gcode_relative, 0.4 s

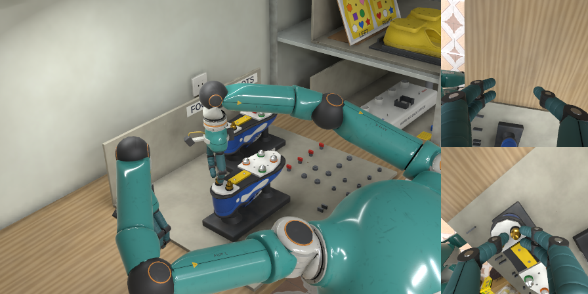R 482 183 182, 0 0 -100, 95 -30 0, 17, tips 0 -18 146, 12 16 147, -12 16 147. L 349 458 177, 0 -1 -100, 91 41 0, 62, tips 0 40 145, 12 -39 146, -12 -39 147. Base. Camera -741 850 1076, 76 -42 -50, -51 -86 -5

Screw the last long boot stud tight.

T1 G91 G1 X0.2 Y-2.1 Z0.5 A0.1 B0.2 C42.7 S16.7
T2 G91 G1 X0.0 Y0.0 Z0.0 A0.0 B0.0 C0.0 S62.8
